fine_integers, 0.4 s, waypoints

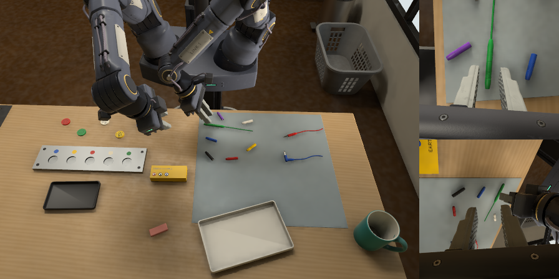R 520 -27 203, -43 25 -87, -87 -38 32, 28. L 364 71 48, 2 50 -87, 100 -5 0, 24. Camera 1022 158 825, -58 -7 -81, -12 99 0
52043,-2737,20251,24509,-17199,-7994,2770,36385,7119,4782,-19809,-18808,-5282,2391

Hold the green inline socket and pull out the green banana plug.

52047,-2744,20243,24509,-17199,-7996,2770,36404,7806,1656,-19810,-18806,-5283,2391
